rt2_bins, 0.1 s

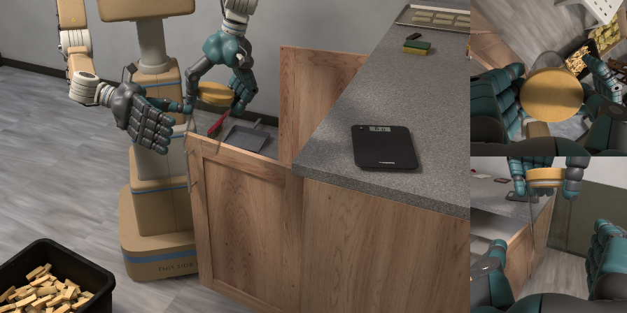R 673 29 527, 42 86 -29, 91 -40 14, 156, tips 0 -93 181, 43 90 184, 14 90 184, -14 90 184, -43 90 184. L 707 141 603, 2 -30 -95, 19 -93 30, 91, tips 0 65 180, 43 -52 183, 14 -52 183, -14 -52 183, -43 -52 183. Camera 1915 -7 1243, -82 13 -56, 18 98 -4

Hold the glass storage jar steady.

0 129 132 127 128 128 128 25 128 133 128 128 124 128 128 124 128 128 124 128 128 124 128 128 128 128 128 128 128 131 128 128 128 128 128 128 128 128 128 128 128 128 128 128 128
